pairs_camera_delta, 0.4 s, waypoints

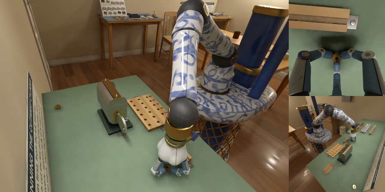R 76 246 549, -7 81 58, 6 58 -81, 21, tips 0 -19 132, 15 9 132, -15 9 132. Base. Camera 514, 7 -81 -58

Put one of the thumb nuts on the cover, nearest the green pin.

position x=+0 y=-27 z=-16 grip=-16 thumb thumb_x=+0 thumb_y=+7 thumb_z=-5 index index_x=-9 index_y=-6 index_z=-6 middle middle_x=+10 middle_y=-6 middle_z=-6 | base forward=+0 left=+0 turn_left=+0.0
